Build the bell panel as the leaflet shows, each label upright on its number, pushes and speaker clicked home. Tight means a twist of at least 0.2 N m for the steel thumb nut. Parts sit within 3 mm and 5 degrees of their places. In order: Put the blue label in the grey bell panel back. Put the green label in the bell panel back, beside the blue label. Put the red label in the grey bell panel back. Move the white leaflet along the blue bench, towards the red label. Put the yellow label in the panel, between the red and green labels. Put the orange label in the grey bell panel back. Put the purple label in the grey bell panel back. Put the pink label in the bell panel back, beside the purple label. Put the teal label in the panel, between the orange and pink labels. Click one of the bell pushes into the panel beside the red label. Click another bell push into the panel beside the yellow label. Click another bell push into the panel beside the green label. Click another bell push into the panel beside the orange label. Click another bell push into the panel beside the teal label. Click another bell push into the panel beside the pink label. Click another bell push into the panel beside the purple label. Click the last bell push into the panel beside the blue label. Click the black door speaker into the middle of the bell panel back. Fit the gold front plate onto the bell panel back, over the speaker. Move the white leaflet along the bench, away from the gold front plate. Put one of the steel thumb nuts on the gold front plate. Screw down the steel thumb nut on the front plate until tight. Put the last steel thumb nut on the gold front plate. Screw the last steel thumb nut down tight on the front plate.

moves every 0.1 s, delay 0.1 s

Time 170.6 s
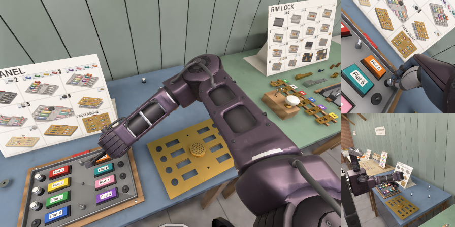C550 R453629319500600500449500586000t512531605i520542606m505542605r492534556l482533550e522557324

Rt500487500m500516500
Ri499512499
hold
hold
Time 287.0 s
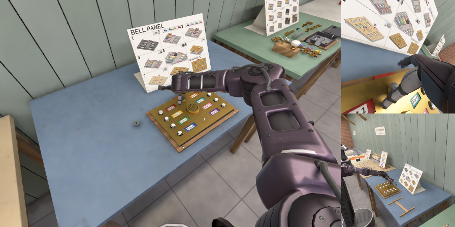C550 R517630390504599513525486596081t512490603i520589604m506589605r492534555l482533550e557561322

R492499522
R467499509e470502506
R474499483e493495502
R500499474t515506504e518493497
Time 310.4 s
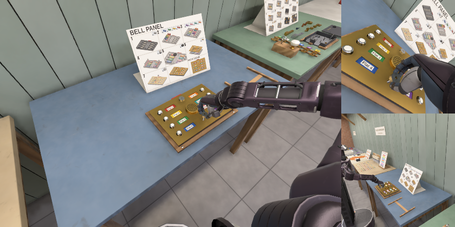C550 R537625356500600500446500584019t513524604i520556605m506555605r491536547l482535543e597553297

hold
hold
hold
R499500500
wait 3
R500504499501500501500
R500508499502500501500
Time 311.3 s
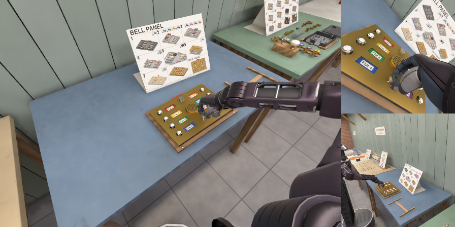C550 R537626356500600500446500584019t513524604i520556605m506555605r491536547l482535543e597553297

R501510499
R500507499
R499507499t502513496
R499507499
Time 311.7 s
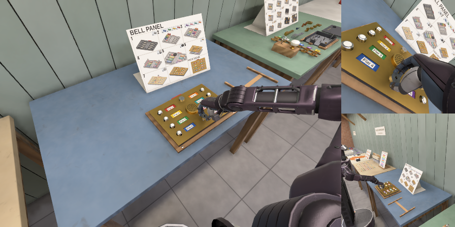C550 R538629356499600502446498584019t513524604i520556605m506555605r491536547l482535543e597554297

R499505499
R499502499
R499500499
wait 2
R499501499499519500500
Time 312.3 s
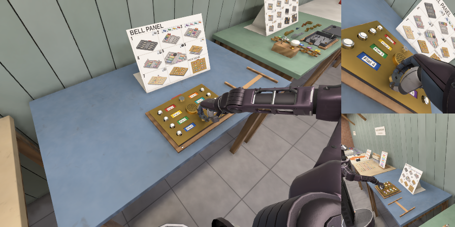C550 R538631356499600502446498584019t513524604i520556605m506555605r491536547l482535543e596555298

R499500499499538500500e496513503
R498500499500554501500
R498500499501560501500t502512497e479511521
R498500499501549501500t501506499i499497499m500497499
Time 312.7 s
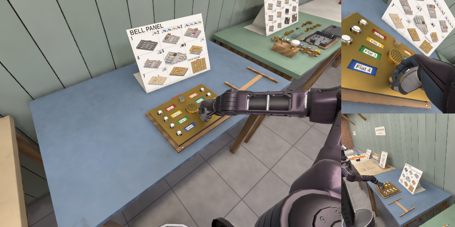C550 R538631356499600501482499598019t513524604i520556605m506555605r491536547l482535543e594558300

R498499499501526500500t500499500i500501500m500501500
Rt500498500i500503500m500502500
R499500499t501496500i500505500m500504500
R500500501t501488500i500512500m500513500r500500501l500499502
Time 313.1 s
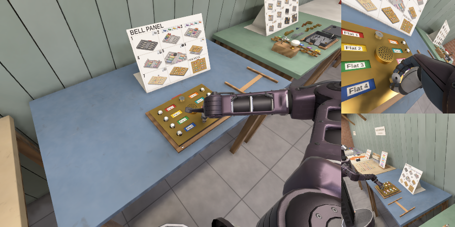C550 R538631356499600502525498597022t512522604i520557605m506556605r491536547l482535543e589560305

R500500502501501499500t501477500i500522500m500525499r500497503l500499503
R500499503502501499500t500471499i500527500m500530500r500499505l501498503
R500499503r500499503l501499504
R500499504502500499500m499510500r500500502l500500503
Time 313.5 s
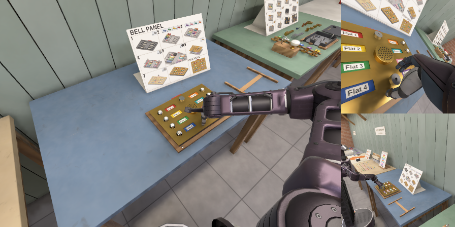C550 R538631356500600503526497597066t513501605i520580606m506579605r492534550l482534545e588560305

R500499504502500499500r500500502l500500503
R500499503503500499500
R500499503i500502499r500500502
R500500503502500499500r500500502l500500501
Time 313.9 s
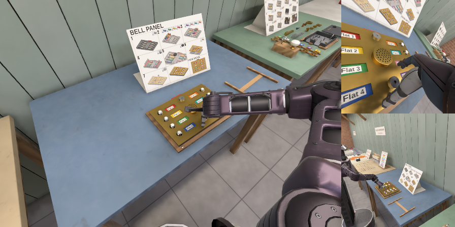C550 R538631358501600506526494596081t513490603i520587605m505589605r492534553l482533549e588560306

R500500503502500499500
R500499503503500499500
R501499504r500500501
R501499504502500499500
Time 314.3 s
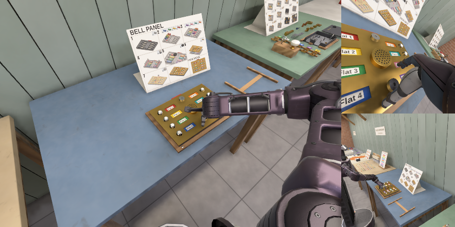C550 R538631360502600509526491596081t513489603i520586605m505589605r492534555l482533550e588561306

R500499504502500499500
R500499503503500499500
R500499503503500499500
R500499502
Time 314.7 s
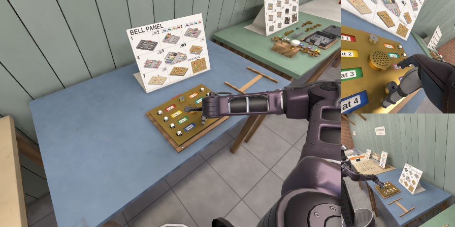C550 R539630362503599512526488596081t513490603i520586605m505589605r492534556l482533550e587561306

hold
hold
R499500501
R494500509
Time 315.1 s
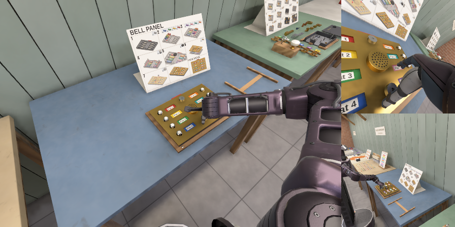C550 R539630362504599513525486596081t513490603i520586605m505589605r492534556l482533550e587561306

R490499518e485498512
R492499524
R501499524
R512500516t499504502
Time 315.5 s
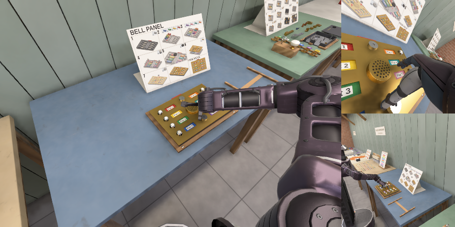C550 R537630369504599513525486596081t514487603i520586605m505589605r492534556l482533550e583561310

R518499508t499503501
R519499497
R516499488t498500500
R507499481t499499500
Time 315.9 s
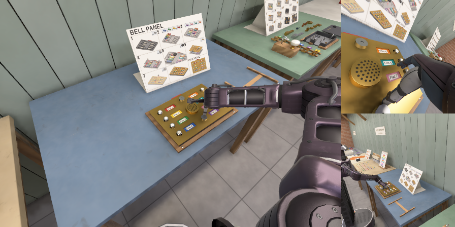C550 R543630372504599513525486596081t513491604i520586605m505589605r492534556l482533550e585560308

R499500479t499497499
R488500481500500500500t499493498
R481500488t501491498
R477500499t504490498
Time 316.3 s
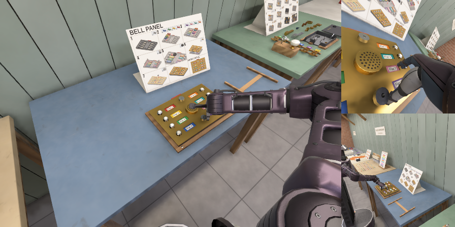C550 R542630365504599514526486596081t507494604i520586605m505589605r492534556l482533550e588560305

R478499509t509492499
R486499518t513498501
R497500522t513506504e490497508
R510501518t507508504
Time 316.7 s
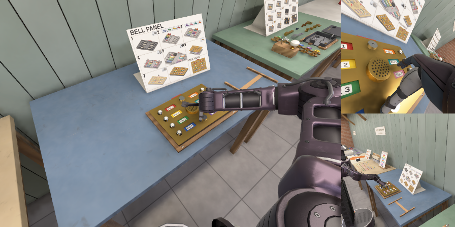C550 R537630369504599513525486596081t514482600i520586605m505589605r492534556l482533550e584561309

R517499509t503507503
R519498497t497504501
R516498488t495502501
R508500481t494500500
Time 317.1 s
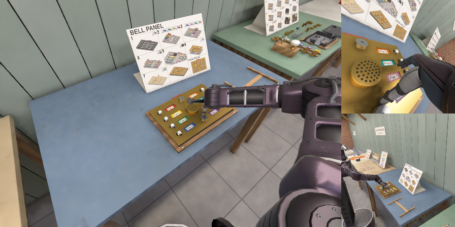C550 R543630372503599513526486596081t518491604i520586605m505589605r492534556l482533550e585560308

R498500478t494497499
R488500482t496493498
R480499488t499491497
R477499499t503490497
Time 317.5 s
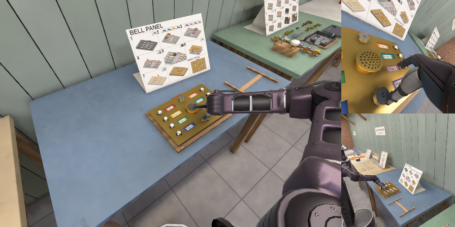C550 R542630365504599514526486596081t507494604i520586605m505589605r492534556l482533550e588560305

R478499509t508492498
R486499518t512498501
R497500522t512505504
R510500519t508509504
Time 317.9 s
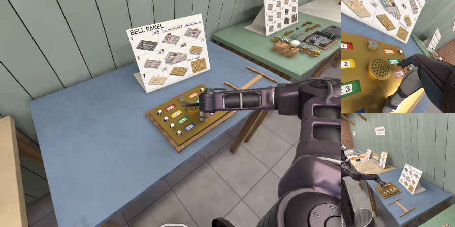C550 R537630369503599513525486596081t512480599i520586605m505589605r492534556l482533550e584561310

R518500510t503508503e506496496
R519499497t500506502
R516499488t497503501
R507499481t496501500
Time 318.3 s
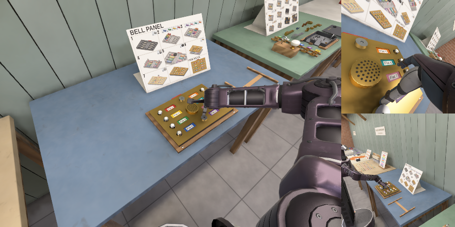C550 R543630372503599513526486596081t518491604i520587605m505589605r492534556l482533550e585560308

R499500479t494497499
R488500481t494492498
R480500487t498489496
R476499498t502488496
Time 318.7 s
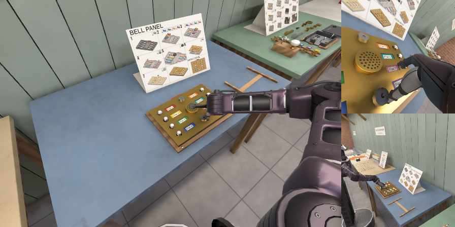C550 R542630365504599514526486596079t507497605i520587605m505589605r492534556l482533550e588561305

R477499509t509489497
R485499518t514495500
R496500522t515503503
R510501518t510508504e498497502
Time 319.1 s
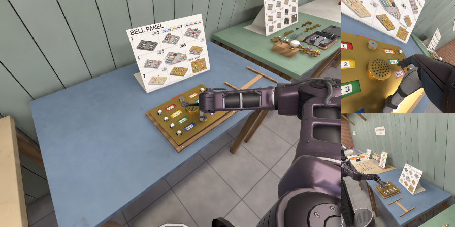C550 R537630369504599513525486596081t512479598i520587605m505589605r492534556l482533550e584562310

R518500510t505508503
R519498497t499506503
R516498488t496504502
R507499481t494501501
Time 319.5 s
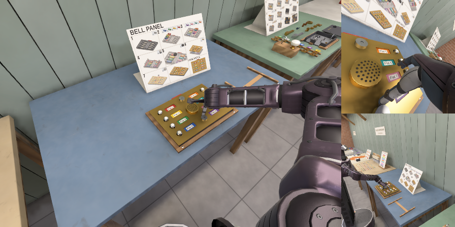C550 R543630372503599513526486596081t520491604i520587605m505589605r492534556l482533550e585560308

R499500478t492497499
R488501477t492492497
R480500479t496487496
R480499486t501487496
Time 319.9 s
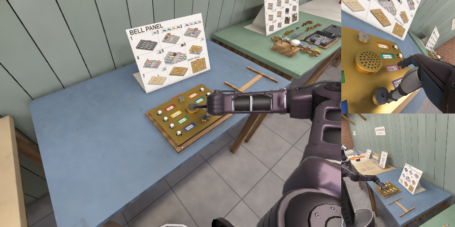C550 R542630365504599514526486596079t507497605i520588605m505589605r492534556l482533550e588560305

Rt505490498
Rt504498500
Rt503503501
hold
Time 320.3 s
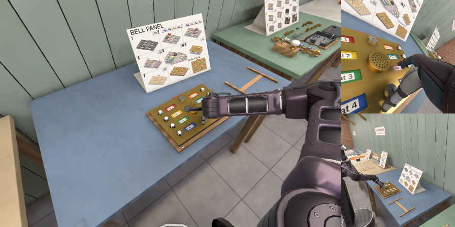C550 R539630363504599513526486596081t511485602i520588605m505589605r492534556l482533550e587561307

Rt501503501
R498499500
R494500509
R491500518
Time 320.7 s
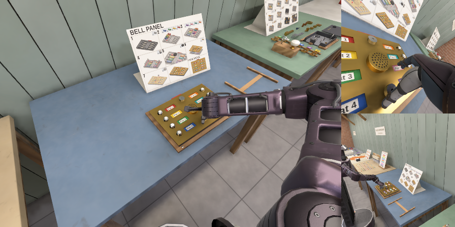C550 R539630363504599513526486596081t513489603i520588605m505589605r492534556l482533550e587561307

R493500523
R501499523t500505502e491497507
R511500517
R518499509t498504502
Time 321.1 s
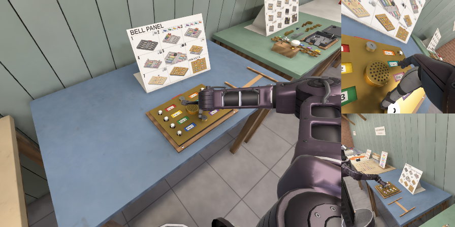C550 R538631371504599513526486596081t514488603i520588605m505589605r492534556l482533550e583562310

R520499497
R517499488t499500500
R507499481t500498500
R498500479t500497499
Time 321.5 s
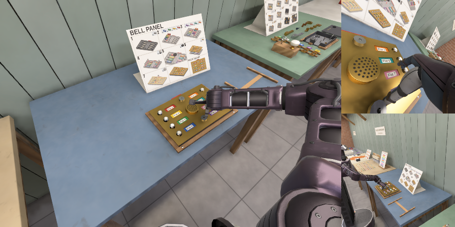C550 R544631370503599513526486596081t513492604i520588605m505589605r492534556l482533550e586561307

R488500483
R480500489t502494499
R477499500t504494499
R479498510t507495499
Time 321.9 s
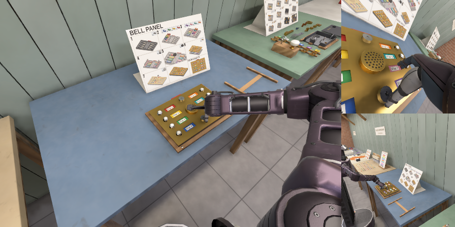C550 R540631365504599513525486596081t506491603i520588605m505589605r492534556l482533550e587561306

R488499518t510499501
R498500521t509505503
R510500517t504506503e500495501
R518499509t500504502
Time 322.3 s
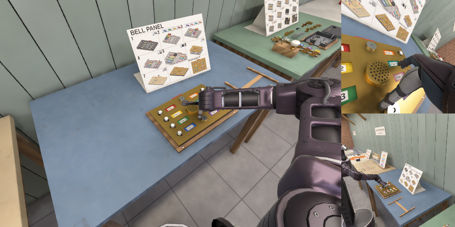C550 R538631371504599513526486596081t516487602i520588605m505589605r492534556l482533550e583562309

R520498498t497502501
R517499489t496501500
R507499481t496499500
R498500478t496497499
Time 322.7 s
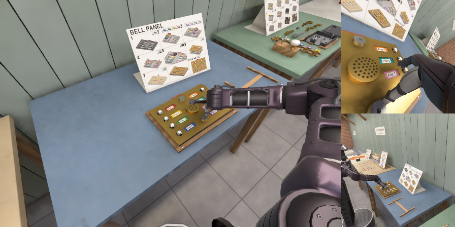C550 R544630370504599514526486596081t515493604i520588605m505589605r492534556l482533550e586560307

R486499478
R480499481t500492498
R482499487t503492498
Rt507494499
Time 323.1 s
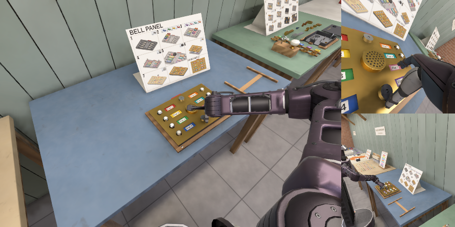C550 R540630363503599514525486596081t508490603i520588605m505589605r492534556l482533550e588561306

Rt503499500
Rt501502501
hold
hold
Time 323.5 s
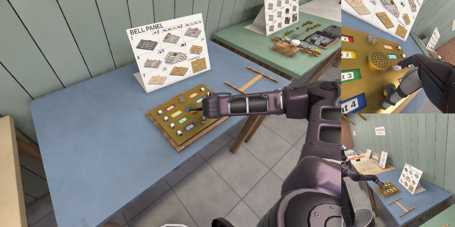C550 R539630362503599513526486596081t513488603i520588605m505589605r492534556l482533550e587561306

R511499503
R518499507
R499500512
R471500510e478501518
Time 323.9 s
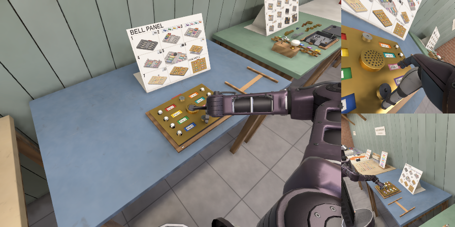C550 R544630364504599513526486596081t512488603i520588605m505589605r492534556l482533550e589561305

R471500491t502502501e485502512
R492499475t512506504e506499495
R521501485e520497484
R530499508t501501501
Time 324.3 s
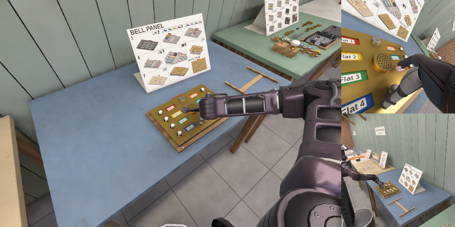C550 R538631360504599513525486596081t513489603i520588605m505589605r492534556l482533550e586561307

R503499522
R472499517
R470499493
R492499475t512506504
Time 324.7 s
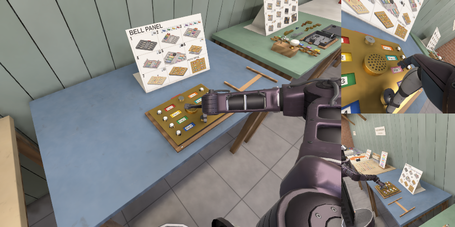C550 R537630366503599513525486596081t504483599i520588605m505589605r492534556l482533550e585561308

R520501484
R530499508t501502501
R503499522e492497507
R471499517e476499520
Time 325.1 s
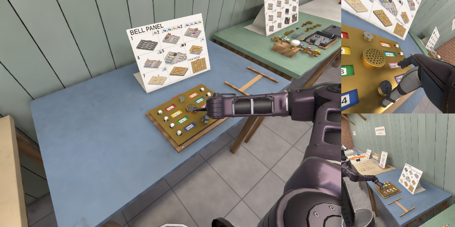C550 R543630364503599513526486596081t514490603i520588605m505589605r492534556l482533550e589561305

R470499493t501500500
R491499475t512505504
R521501485
R530500508t501502501
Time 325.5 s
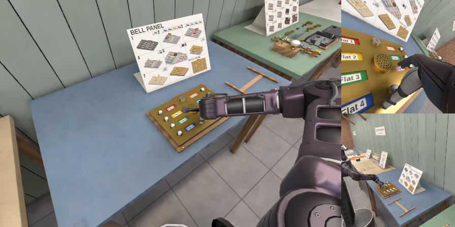C550 R538630360504599513525486596081t513489603i520588605m505589605r492534556l482533550e586561307

R504499522t499500500
R471499517e477501519
R469499493e484502513
R490498475t512505504e505499496
